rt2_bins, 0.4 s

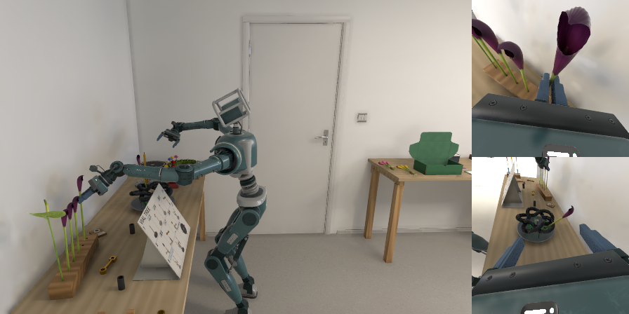R 562 -183 329, 11 93 -34, 93 3 37, 110. L 593 704 275, 60 60 -54, 71 -70 2, 6. Base. Camera -320 1821 837, 18 -94 -28, -98 -19 0

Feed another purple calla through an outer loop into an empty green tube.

0 128 128 128 128 128 128 0 139 70 173 122 135 121 238 128 128 128
